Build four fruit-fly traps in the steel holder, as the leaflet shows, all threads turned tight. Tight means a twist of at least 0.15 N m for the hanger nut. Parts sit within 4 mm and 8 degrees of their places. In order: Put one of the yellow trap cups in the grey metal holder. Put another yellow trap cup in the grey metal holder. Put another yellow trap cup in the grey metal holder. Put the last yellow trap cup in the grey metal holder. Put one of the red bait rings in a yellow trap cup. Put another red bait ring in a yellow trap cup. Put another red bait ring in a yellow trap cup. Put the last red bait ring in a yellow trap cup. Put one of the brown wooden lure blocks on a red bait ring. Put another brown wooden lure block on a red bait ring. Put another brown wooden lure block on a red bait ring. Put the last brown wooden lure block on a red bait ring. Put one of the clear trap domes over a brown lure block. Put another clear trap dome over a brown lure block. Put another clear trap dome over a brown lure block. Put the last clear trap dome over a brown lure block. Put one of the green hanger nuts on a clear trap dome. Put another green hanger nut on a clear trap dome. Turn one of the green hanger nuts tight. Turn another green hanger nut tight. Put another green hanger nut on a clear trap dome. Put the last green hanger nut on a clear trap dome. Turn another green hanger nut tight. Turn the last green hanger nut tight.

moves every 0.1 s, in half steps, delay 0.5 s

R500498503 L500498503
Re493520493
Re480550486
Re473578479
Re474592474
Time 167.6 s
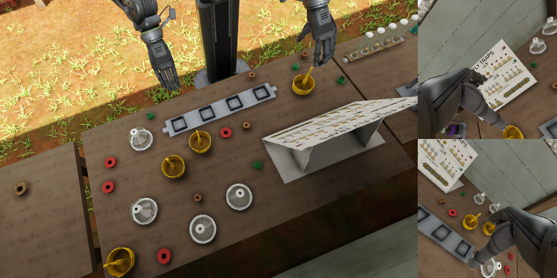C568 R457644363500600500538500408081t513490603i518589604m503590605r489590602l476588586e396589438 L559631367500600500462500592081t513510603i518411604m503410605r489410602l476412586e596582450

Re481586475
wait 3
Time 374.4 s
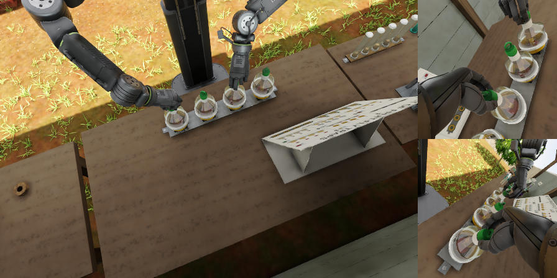C568 R450673351497600499597503523020t512523604i520555605m505556605r492534552l483533547e379597387 L508673374501600502536498593019t514477604i520445605m505444604r491466553l482467548e569595437

R504498508501574498500r500501498l500501498e488510506 L499498504498568503500r500499498l500499498
R502498504498578499500 L499496504499572502500
R498498499498588499500 L498496503499578502500
R498498496496606499500 L498498503500592500500
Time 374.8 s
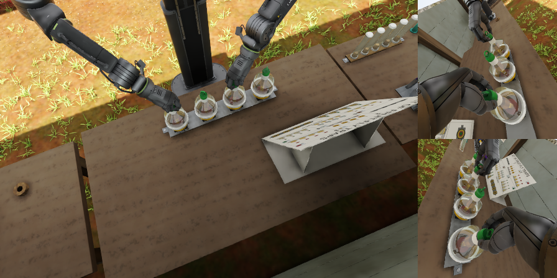C568 R450673350498600500593502464019t513524604i520555605m505556605r492533550l482534545e374589389 L508673373501600501577499563019t514476604i519445605m505444605r492467550l482467545e568591436

R501498496496622499500r500501499l500501499 L500498503499606502500t498484495r500499499l500499499e439540455
R502498497496624499500e555530467 L500498503499608502500
R501498498496610499500 L499498504500596503500e425510447
R500496500497574500500 L499498504500564500500
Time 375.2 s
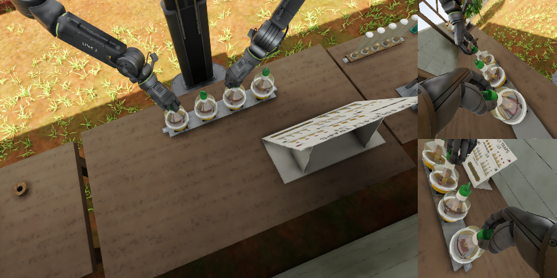C568 R450673351498600501573502431019t513524604i520555605m505556605r492534548l482534543e372593391 L508673373501600500595499532019t514476604i519445605m505444605r492466549l482466544e568602437

Rm500490496r499501499 L499496504500534500500r500499499
hold
Lt498490497i500504498m501507497
hold
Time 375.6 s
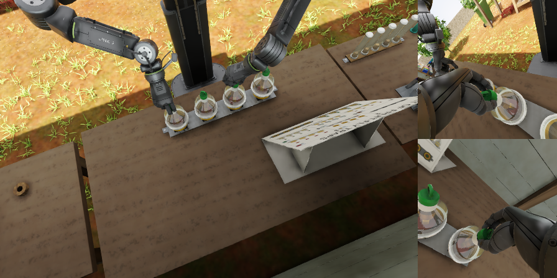C568 R450673350500600501514501401019t513524604i520555605m505556605r492535547l482535543e378598387 L508673373500600500596501474019t513476604i519445605m505444605r492465548l482465543e558608430

hold
R500498503 Li499504499m500507498
hold
L502498504
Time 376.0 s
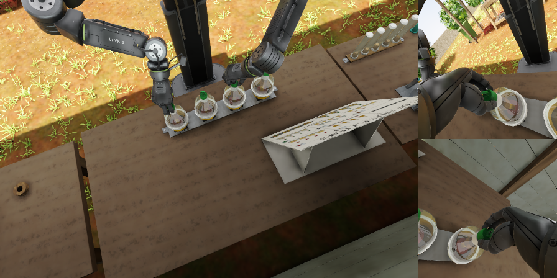C568 R450673350500600500498500400019t513524604i520555605m505556605r491536547l482535542e381599386 L508672373499600500592501460020t512477604i520445605m505444605r492464547l482465543e554607427

hold
hold
hold
R500496503500498500500t501512496i499494498m500493497 L500498503498498499500t500492498i500503499m499505498
R500496503498490499500t500504499i500498499m500498499 L502496501498494499500t500498500i500501500m500502500
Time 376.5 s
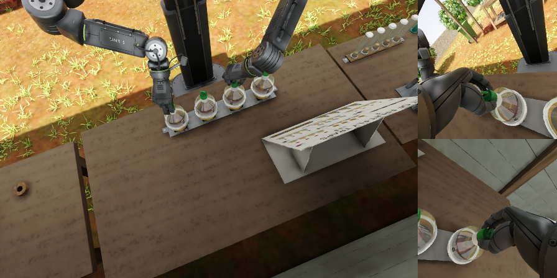C568 R450673350499600500498500400019t513524604i520555605m505556605r491536547l482535542e381599386 L508672373500600500592501460020t512477604i520445605m506443605r492464547l482465543e554607427

R500496503498470499500t500499500i500501500m500501500 L502496501498486499500t500501500i500499500m500499500
R500498503500448500500t500499500i500502500m500502500 L500496503500476500500t500501500i500498500m501499500
R500498503500414500500t500499500i500502500m500502500e460480523 L500496503500460500500t500501500i500498500m500498500
R499498504500388500500t500498500i500503500m500502500 L500498503500448500500t500502500i500497500m500497500
R499498504500380500500t500495500i500505500m500505500r500500501l500500501 L500498503500444500500t500504500i500496500m500496500e538486526
R499498504501384498500t499494500m500505500r500499503l500499503 L500498503499446502500t500503500
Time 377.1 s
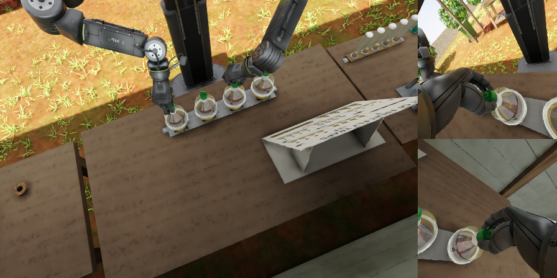C568 R450672350500600500508500400022t513522604i520556605m505557605r491536547l482535542e380599386 L508672373500600500593500464023t512479604i520444605m506442606r492464547l482465543e555607428

R500496503500396497500t499496500m500503500r500498506l501498505 L500498503499450502500r500500501l500500501
R501494498498410496500t500499500r500500504l500499503e517468490 L500500503499456502500t501501500i500498500r500500503l500501503
R502492494498420496500r500500502l501499504 L500498503499462502500t501501500r500501503l501503504
R502494497497426498500i500501500r500500502l501499503 L500498503500466500500r500502505l500501503
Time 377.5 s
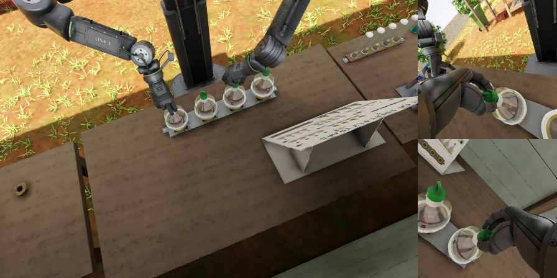C568 R450673351498600501564502423030t513518604i520560605m505561605r491536547l481535543e373595390 L508672373501600500600499492029t512481604i520441605m506439606r492464547l482465543e561606431

R502496501500414497500 L500498503500462500500t500501501m499500500r500501503
R501496506501392498500 L500500503500450500500i500499501r499499503l500500501
R501496506502372497500r500500502l500500501 L500500503500442500500t500501500r500500502l500500501e513456506
R504496505501362496500e579540460 L500500503500436500500l500500501
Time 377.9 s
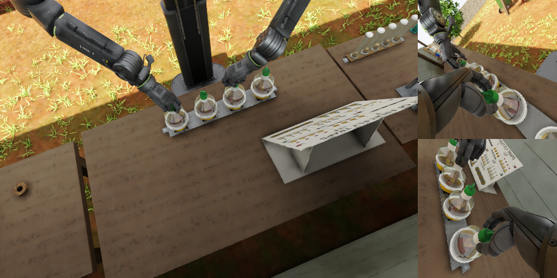C568 R450673351498600501592502460034t513516604i520562605m505563605r491535552l482534547e374589390 L508672373500600500599500515032t512483604i520438605m506438606r492464549l482466545e566603435

R504496505501366496500 L503498502499438502500l500500501
R504494505502376497500 L502496504499442502500r500500501l500500501e488440489
R501496506501404498500e585506469 L501496506499456502500r500501501l501501502
R502496504500442500500
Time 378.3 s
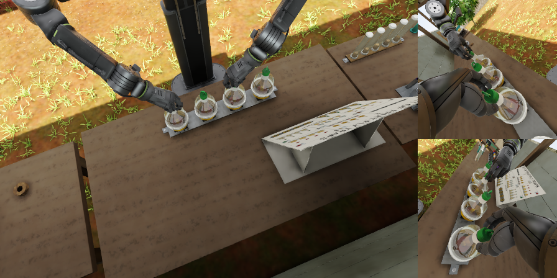C568 R449673350498600500596502527034t513516604i520563605m505563605r491534554l482533550e377598388 L508673373501600500589499545034t512484605i520437606m505438606r492465554l482467547e568599437

hold
L498498503500496500500
hold
hold
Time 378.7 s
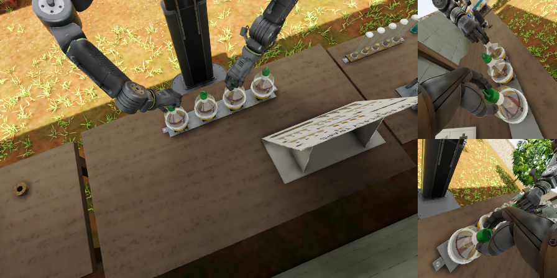C568 R450672351501600500559499580034t513516604i520563605m505563605r491534555l482533550e391601382 L509672373501600500571500570034t512484604i520437606m505438606r492466555l482467549e567588435

hold
R499500502499502502500t500502500i500498500m500498500 L498500503t501498500i500504499m500504499e505514503
R499500502499504502500t500504500i500493500m500492500 L495500504500502503500t501496500i500507499m500506499e508524506
R499500502499508502500i500491500m500493500 L497500505500504503500t500496500i500506500e508524506
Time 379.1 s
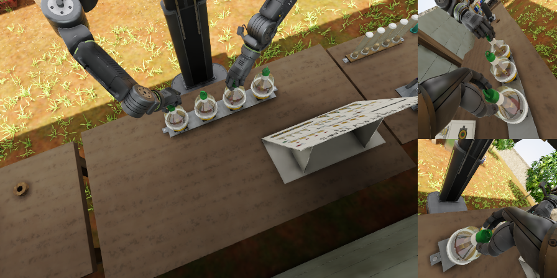C568 R450672351500600500554500584034t513516604i520563605m505563605r491534555l482533550e394601380 L509672373501600500569500572034t512484604i520437606m505438606r492467555l482468550e566586435

R499498502500510500500t500504500i500496500 L498500503500506500500t500496500i500504500m500504500e505520503
R499498502500522500500i500497500m500496500 L499500504500510500500t500496500i500504500m500504500e503518502
R500498503500540500500t500502500i499500500m500499500 L499500504500516500500e507526505
R500498503500572500500t501509498i499495499m500495498r500500499l500500498 L500500503500530500500t500494499i499503499
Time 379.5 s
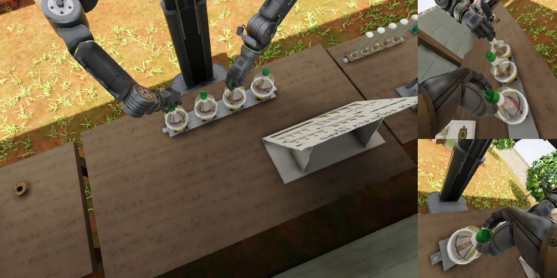C568 R450672351500600500555500584030t513518604i520560605m505561605r491534555l482533550e394601381 L508672373500600500569500572029t513483604i520441605m505441605r492467555l482468550e567588436

R500500503500600500500t502517495i499492498m500492497r500500498l501500498 L499498502500544500500t501486496i499506498m500504498r500500498l500499498
R499498502500620500500t502519494i499492497m500491496e420478534 L499498504499554502500t502480493i498509497m500507496l501500498
R499498502498626499500t502519494i499491497m500489496r500500498l501501498 L499498504499556502500t501481494r500500497l501500498
R500498503498618499500r500500498l501500498 L499498504499552502500t501481494i498512497m500509497l500500498
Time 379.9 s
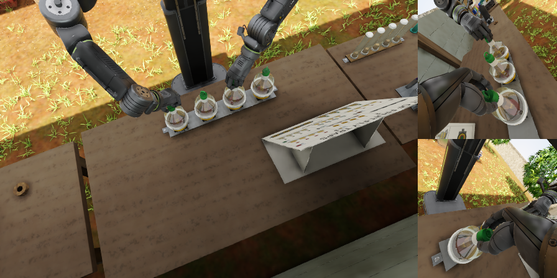C568 R450672350499600500568501574023t513520604i520555605m505556605r491534555l482533550e391600381 L508672373500600500574500567022t513480605i520445605m505445605r492467555l482468550e568591436

R502498504498606496500r500500498e469450517 L499498502499546502500r500500498l500500498e490528498
R502498504498596496500r500500498l500500498 L499498502500542500500r500500498l500500498
R500498503500584497500e508438499 L500498500500538500500r500500498l500500498
R501498506501574496500r500500498l500500498e502476501 L502498501500534500500
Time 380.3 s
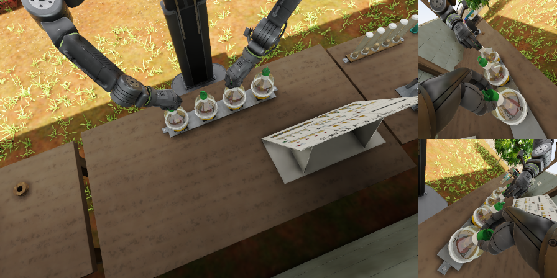C568 R450673350497600500599503515019t513522604i520553604m506555605r491534553l483533547e379597387 L508672373500600500591500542019t513477604i520444605m505446604r492467553l483467547e569600438

R504498505500568497500 L500498503498530499500r500500498l500499498
R502498504500572497500i498492498r500501498l500501498 L500498503498530499500
R500498500498590499500 L498498503500538500500
R500498497497612500500 L500498503500548500500t500481494r500499499l500499499
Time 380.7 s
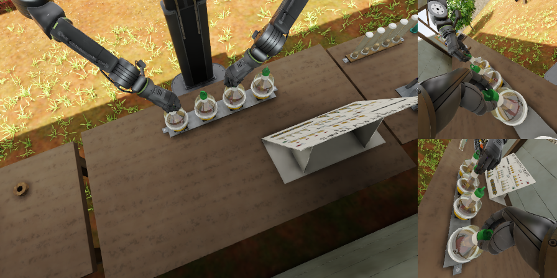C568 R450673350498600500592502462019t513522604i520553604m506555605r492534550l482533545e376587389 L508672373499600500598500519019t513478604i520445605m505446605r492467550l482467545e566604436

R499498494496626499500t503519494r500501498l500501499e535542478 L500498503500554500500e457504467
R501498496496630499500 L500498503500556500500
R501498498496622499500e574524461 L500498503500552500500
R500498503497604500500e579504460 L500498503500544500500r499499499
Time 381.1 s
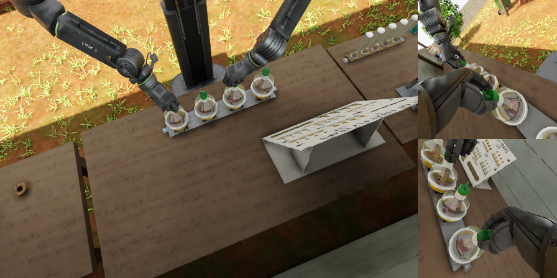C568 R450673351499600502567502425019t513522604i519553605m506555605r492535548l482534543e373591391 L508672373500600500600500499019t513478604i520445605m505446605r492467549l482466543e564606434

R499498504497570500500 L500498503500528500500
hold
hold
R499498502500504503500t501513497i500495499m499492498
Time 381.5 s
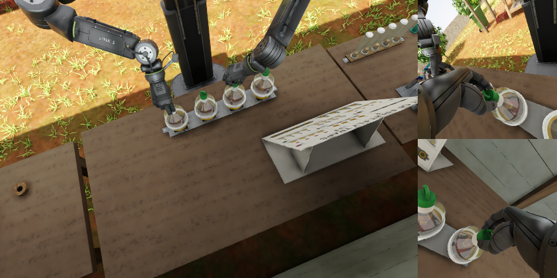C568 R450673350500600501501501400019t513522604i519553605m506555605r492536547l482535543e379598387 L508672373499600500595501468019t513478604i520445605m505446605r492466548l482465543e557607429

hold
Rm499492497
Rt501512497 Lt500482495i499511497m500508497r500499500
R500498503500498500500t501506498i499498499m500496498 L500498503498498499500t500491498i500505499m500504499
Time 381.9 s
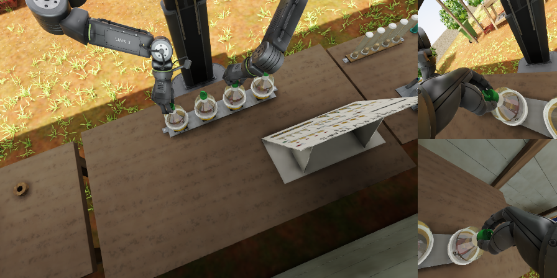C568 R450673350500600500479500402019t513522604i519553605m506555605r492536547l482535543e386597383 L508672373499600501592501460019t513478604i520445605m505446605r491465547l482465543e554608427

R500498503500494500500t500500499i500501500m501500500 L500498503498496499500t501500500i499500500m500499500r500501500
R500498503500480500500t500499500m500501500 L500498503498484499500t500501500i499499500r500501500
R500498503500462500500t500499500i500502500m500502500 L500498503498470499500t500501500i499498500m500498500e521492512
R500498503500434500500t500498500i500502500m500503500 L500498503498446499500t500501500i500498500m500498500
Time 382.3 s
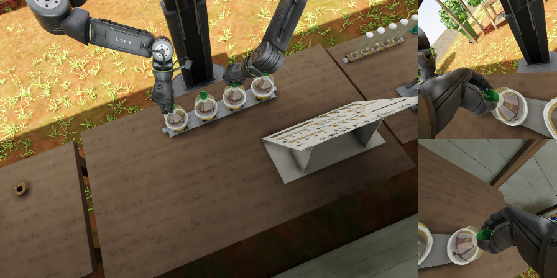C568 R450673350499600500478500402020t513522604i520553605m505555605r492536547l482535543e386597383 L508672373500600501592501460019t512478604i520445606m505446605r491465547l482465543e554608427

R502498504501404498500t500497500i500504500m500504500e440480529 L500498503498422499500t500503500i500497500m500497500
R501498506501384498500t499495500i500507500m500506500r500498502l500499501 L500500503499406502500t500505500i500494500m500494500r500500502l500501502
R499498504501374498500r500499505l500498504e441486532 L499498504499398502500r500501505l500501504e555466541
R499498504500382497500t499499500r500499504l500499503e460488523 L499498504499404504500t500502500i501497500m500496500r500501504
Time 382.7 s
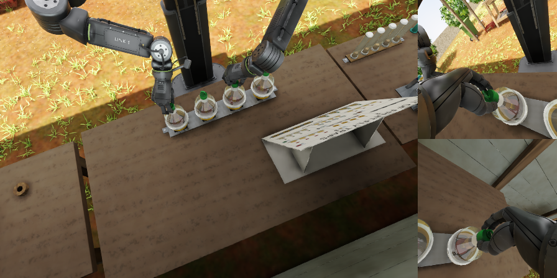C568 R450673350499600500488500401023t513520604i520555605m505556606r492536547l482535543e384597384 L508672373500600500595500468023t512480604i519444606m505445605r492466547l482465543e556607428

R499496502498398496500l500500504 L500496503498418503500
R500496500498412496500r500501503l501500504e508464496 L500498503499430502500r500500502l501501503e507436500
R501496498498422496500r500500503e512476494 L499498502499436502500
R502496497497426498500l501499502e502512497 L500498503499438502500r500500502
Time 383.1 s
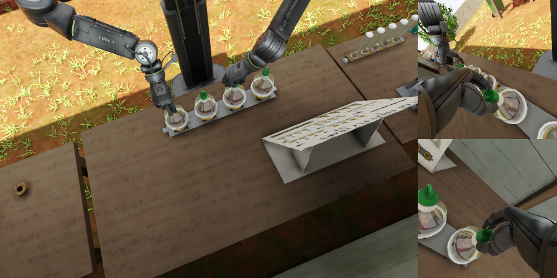C568 R450673351498600502555503416034t513515604i520562605m505563606r492534550l482533545e375594389 L508673373502600500597498524034t512484604i519438606m505439605r492466551l482466545e565604435

R501496498498426499500r500500502 L499498504500440503500r500500502l500500501e479436485
R500496503500424497500r500500501l500500501e500560500 L498496506500440503500l500500501e505500503
R501496506501410498500 L498498506500428503500
R504496505501392498500r500499501 L503498502499412502500
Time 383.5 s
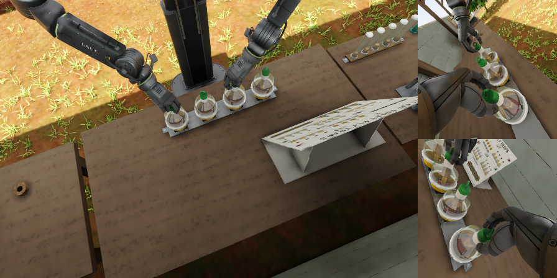C568 R450673351499600501589502455034t512516604i520562605m505563606r492535554l482533549e373589390 L508673373502600499579499562034t512484604i520437606m505438605r492467553l482467549e568593436

R504496505501378498500 L507496497497400500500
R504496505501372496500e586526458 L505496496496394499500
R502498504501376496500 L501496498496398499500
R502496504501388498500e601498461 L500496500496408499500e463522466
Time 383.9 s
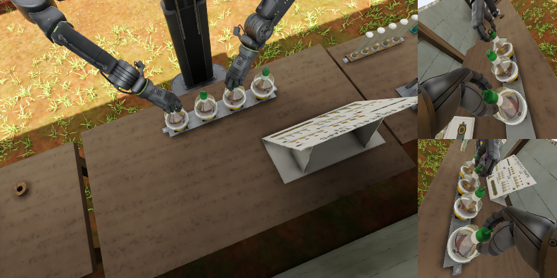C568 R449673350498600500600502492034t512516604i520562605m505563606r492534555l482533550e374597390 L507673374501600501556499583034t512484604i520437606m505437605r492467555l482467550e567589436

R500496503500418500500 L499498502497434500500
R500496503499454502500 L500498503498462499500
R500498503499480502500
hold
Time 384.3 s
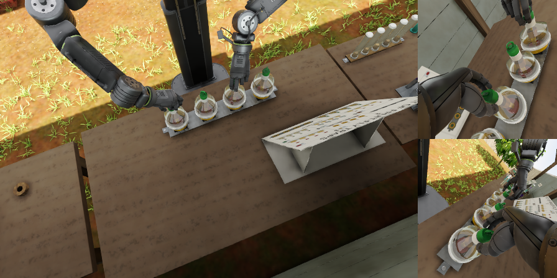C568 R450673350500600500581500559034t512516604i520562605m505563606r492534556l482533550e385603384 L508673373500600501501499600034t512484604i520437606m505437605r492467555l482467550e567600436

hold
hold
R500498503499504502500t500503500i500497500m500495499e504494498 L500500503499502502500t500496500i500506499m500504500
R499498504499506502500t500509500i500496500e501492498 L500500503500504503500t500495500i500507499m500505500
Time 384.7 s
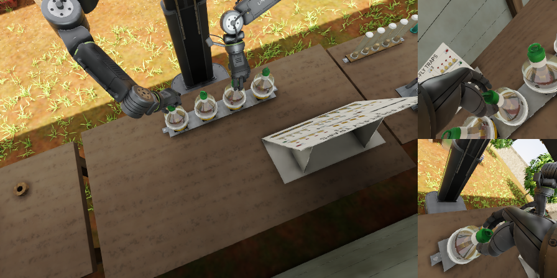C568 R450673350500600500554500584034t512516604i520562605m505563606r492534556l482533550e394602381 L508672373500600500472501596034t512484604i520437606m505437605r492467555l482467550e563602433

R499498504499508502500t500504500i500496500m500495500 L502498504500506503500t500495500i500506500m500505500
R499498504500510500500t500503500i500496500m500496500 L500498503500510500500t500496500i500504500m500505500
R500498503500522500500i500496500m500496500 L500498503500518500500t500496500i500501500m500505500
R500498503500540500500t500499500i500496500m500496500 L500498503500532500500t500497499i499502499m500501499
R500498503500572500500t501503500i499499500m500499500 L500498503500558500500t501489497i499506498m500503498r500499499l500500499e525478520
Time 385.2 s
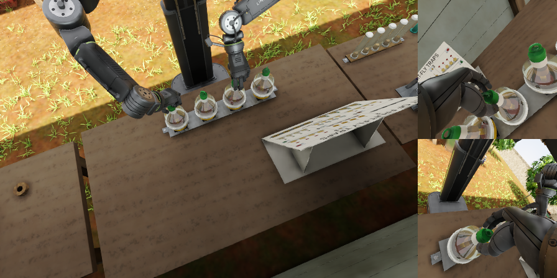C568 R450673351500600500555500584028t512519604i520560605m505560605r492534556l482533550e394601380 L508673373500600500473500596028t512482604i520442605m505440605r492467555l482467550e563602433

R500498503498596499500t502510498i499498499m500497499r500500498l500500498 L500498503500578500500t501482495i498510498m500507497r500500497l501500498
R499498504498592499500t503517496i499496499m500495498 L500498503499574502500t501480494i499511497m500509497
R499498504500572497500t503518495i499493498m500493497r500500497l501500498e453486521 L500498503499558502500m500509497r500500498l501500498
R500498503500554497500t502518494i499491497m499492496l501500498 L502498501499544502500t501480494i499511497m500510497r500500498l500500498
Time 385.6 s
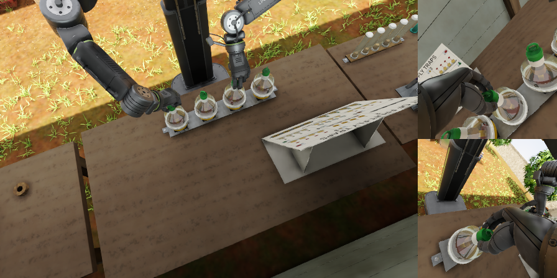C568 R450673350499600500565501576023t512520604i520556605m505556605r492534556l482533550e391601381 L508672373500600500482500598023t513479605i520444605m505444605r492467555l482467550e565601434

R502498501501546498500i499490497r500500498 L502498501500538500500t500483495i498509497m500508497r500500498l500500498
R502498501500544500500t502519494i499488497m499490496r500500498l500500498 L502500501500536500500r500500498l500500498
R502496504500546500500r500500498l500500498e487494505 L499500504500538500500r500500498e491466491
R500498503497558500500t503519494r500500498e480474511 L499500504500548500500t501482494r500500498l500499498e485456487
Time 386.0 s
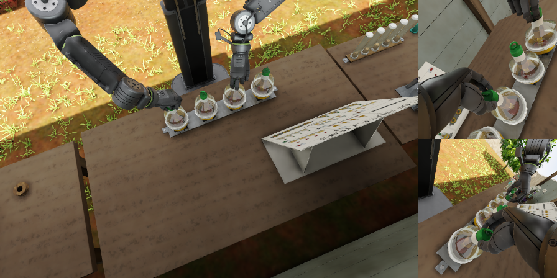C568 R450673351499600500591501541020t512523604i520557605m505555605r492534554l482533549e380599386 L508672373500600500519500598020t513477604i520445605m505445605r492467552l483467548e569597437

R500498503497572500500e489480505 L499500504500558500500e482458485
R499498502498582499500i498490497r500500498l500501498e487482505 L502498501500564500500e493490493
R500498503500580497500e507444497 L501498498497564500500t501481494i499510497m500509497r500499499l500499499e511538505
R503498507500576497500e504462498 L500498500499562502500t501480493
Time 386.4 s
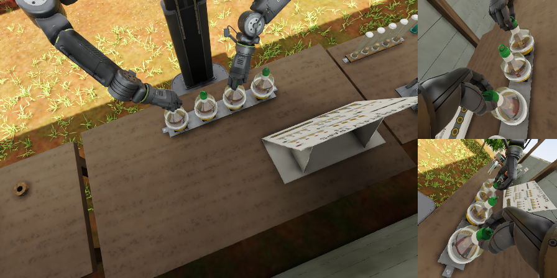C568 R450673350499600500599501510019t511523604i520556605m504555605r492533551l482533546e376596388 L508673373500600500543500590020t513478604i520445605m505445605r492467550l482467545e569592437

R503498507501572498500m500491497r500501499l500501499 L500498503499560502500
R504498505501580498500 L501498506499566502500r500499499l500499499
R500500500498598499500 L499500504499580502500
R498498496496618499500e513548492 L499498504499596502500
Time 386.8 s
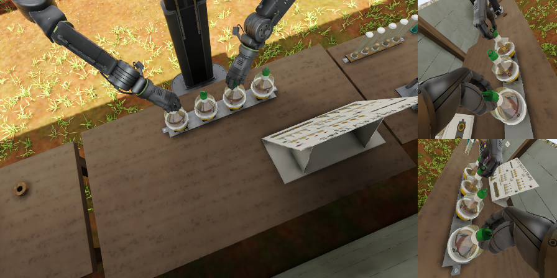C568 R450673350498600500596502473019t511523604i520555605m504554605r492533549l482534544e374591390 L508673373501600501568499573020t513478604i520445605m505445605r492467549l482466544e567590436

R498498496496630499500t504520494r499501499 L499498504499604502500
R502498497496630499500 L499498504499604502500t500481494m499510496r499499500e435524450
R503498500496620499500e575520460 L500498503499596502500
R500498503497598500500e575504462 L498498503500580500500
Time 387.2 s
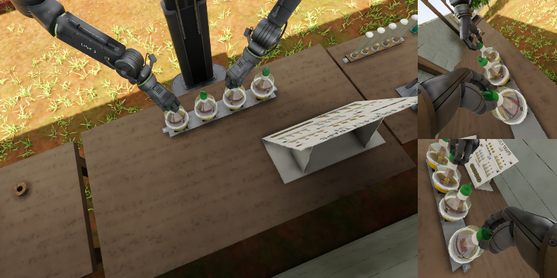C568 R450673351499600502575502434019t511523604i520555605m504554605r492534548l482535543e372593391 L508673373501600500590499544019t513477604i521445605m505445605r492465547l482465543e568601437

R498498503498562503500 L498498503500550500500
hold
hold
R500498503 L502498504
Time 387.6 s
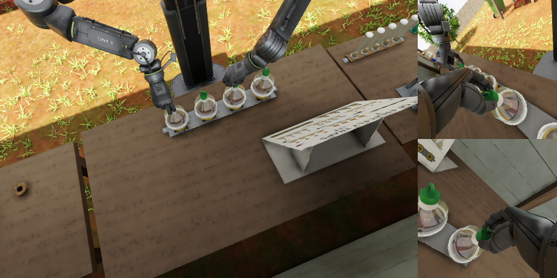C568 R450673350500600501506501400019t512523604i520555605m505554605r491535547l482535543e380599386 L508673373500600500598500481019t513477604i521445605m505445605r491464547l482465543e559607431

R500498503500502500500
hold
hold
R502498501500496500500t503517494i498491497m500493497r500501500e504492498 L500498503498498499500t500483495i498509498m500508497
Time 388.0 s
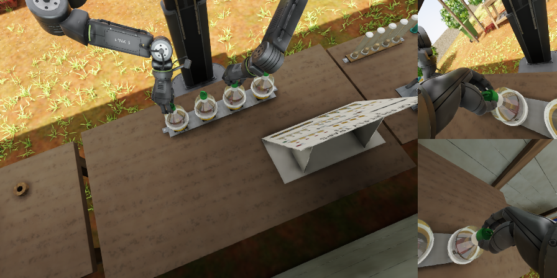C568 R450673350500600500479500402019t512523604i520556605m505554605r491535547l482535543e386598383 L508673373499600500592501460019t513477604i521445605m504445605r491464547l482465543e554608427

R502498501500490500500t501507498i499496499m500497499e501486498 L500498503498492499500t500493498i499504499m500503499
R502498501500472500500t500499500i500501500m500501500r500499500e488482504 L500498503498478499500t500501500i500499500m500499500
R500498503500452500500t500499500m500501500r500499500 L500498503500460500500m500499500
R500498503500422500500t500499500i500502500m500502500 L500498503500436500500t500501500i500498500m500498500
R500498503500396500500t500498500i500502500m500503500e439480531 L500498503500414500500t501502500i500498500m500498500e557484540
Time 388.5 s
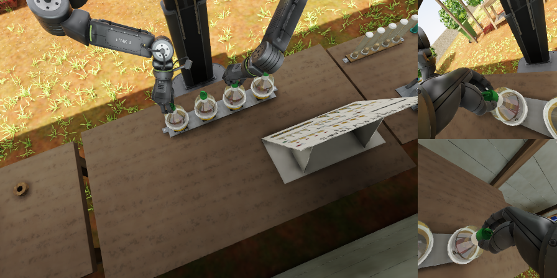C568 R450673350500600500479500402019t512523604i520556605m505554605r491535547l482535543e386598383 L508673373500600500592500460019t512477604i521445605m504445605r491464547l482465543e554607427

R499498504500378500500t500496500i500504500m500505500 L500498503500402500500t501504500i500495500m500496500
R499498504501374498500t500494500i500505500m500506500r500500502l500499503e449486530 L500496503499400502500t501505500i500495500m500495500r500501504l500501501e551458538
R499498504500390497500t500496500i500503500r500500504 L499498504498412503500t500503500i499496500m501496500r500501503l501502505
R502496501498410496500m501502500r500499504l501498503 L500498503498426503500r500501506l500501503
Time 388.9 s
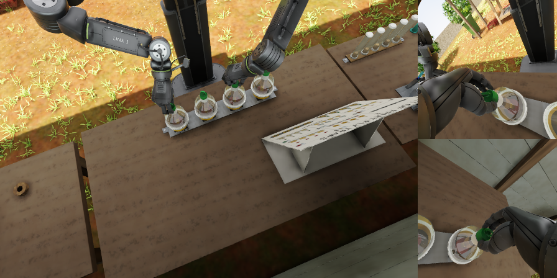C568 R450673350500600500497500400023t512521604i520557605m504556605r492535547l482535543e382595385 L508673373500600500597500475023t512479604i521444605m504444605r491464547l482465543e559607430

R502496501498424496500l501499504 L499498502499438502500l500501505e504440498
R501496498498432499500r500500502e524462487 L500498503499444502500r500501504
R500494497498434499500r500500502e509502494 L500498503499444502500l501501503
R500496497498432499500e492548501 L500498507502444501500l501500501e478444482
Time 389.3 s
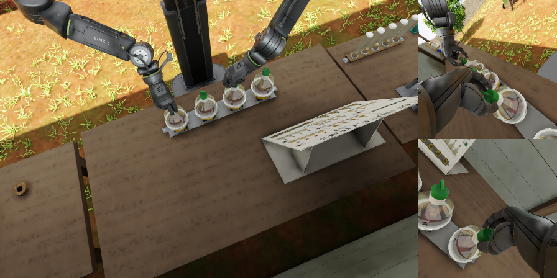C568 R450673351498600501566502425034t512516604i520562605m504562605r492534549l482534545e373592390 L508673373501600500594499535033t513484604i521438605m504438605r491465550l482466544e568601437

R500496503500428497500r500500502l500500501 L497498508502444501500r500500501l501500501e502500501
R499496504501416498500 L497498505500434503500l500500501
R501496506501398498500r500500502 L502498501499416502500
R504496505501382498500 L507496497497402500500
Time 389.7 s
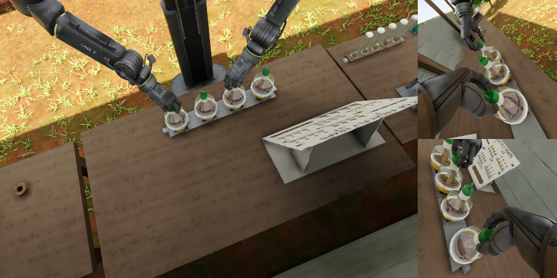C568 R450673350499600500591501459034t512516604i520562605m505563605r492534553l482533549e375587389 L508673373501600499576500565034t513484604i520438605m505438605r491466555l482467549e567589435

R504498505501372496500 L505496496496394499500
R502498504502374497500e593522458 L502496497496398499500e474544482
R499498504501384498500 L500496500496406499500e463526469
R500496503500412500500 L500496503497428500500
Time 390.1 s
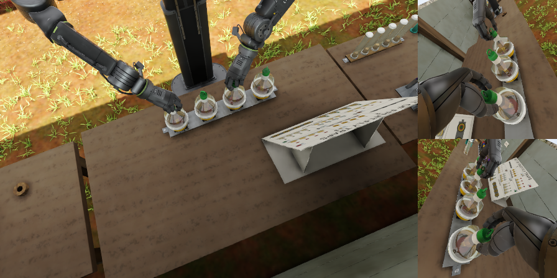C568 R449673350498600500600502497034t512516604i520562605m505563605r492534554l482533550e375597389 L507673374501600501553498585034t513484604i520438605m505438605r491466555l482467550e569593437

R500496503499446502500e554494482 L500498503498456499500
R500498503499476502500
hold
L500498503
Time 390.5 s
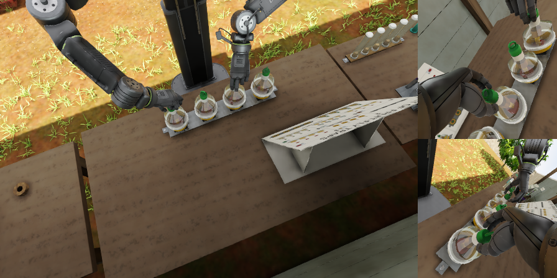C568 R450673351500600500577500563034t512516604i520562605m505563605r492534555l482533550e389602383 L508673373500600501497499600034t513484604i520438605m505438605r491466556l482467550e566601435

hold
Rt501503500i500497500m500497500 Lt500498500i500503500m500503500
R500498503500502500500t501505500i500495500m500495500 L500500503500502500500t500495500i500505500m500505500
R502498504499506502500i500495500m500495500 L500500503500504500500i500505500m500505500
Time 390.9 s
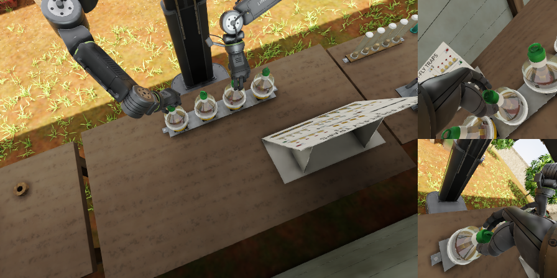C568 R450673351500600500554500584034t512516604i520562605m505563605r492534556l482533550e395601380 L508673373500600500472500596034t513484604i520438605m505438605r491466556l482467550e563603433

R502500504499508502500t500504500i500495500m500495500 L500498503500506500500t500496500i500505500m500505500
R500500503500510500500t500504500i500495500m500495500 L500498503500508500500t500496500i500505500m500505500
R500498503500522500500t500499500i500498500m500499500 L500498503499516502500t500501500i500502500m500501500e508492506
R500498503500540500500t501508498i500497499m500497499r500500499 L500500503499530502500t500493499i499503499m500502499r500500499l500500499
R500498503498572499500t502516496i499494498m499494497r500500497l500500498 L500500503500554500500t501486496i499505498m500505497r500500497l501500498
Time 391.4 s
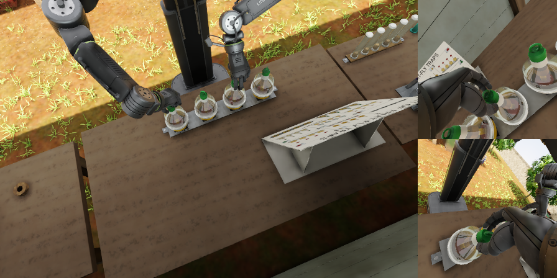C568 R450673350500600500555500584026t513519604i520558605m505558605r492534556l482533550e394601380 L508673373500600500472500596026t513481604i520442605m505442605r491466556l482467550e563603433

R500500503498600499500t502522493i499491497m499491496l501500498e424484528 L500498503500576500500t501481495i499507498m500507497e527472524
R500498503498620499500t502520494 L500498503500590500500t501482494i499508497m500508497l501499498
R500498503498626499500t502520494i498490497m500490496r500500498l501500498 L500498503500594500500t501482494i499509497r500500498l501500498
R500498503500618497500i498490497r500500498e444460527 L500498503500588503500t501481494i499510497m499510497r500500498e498440496
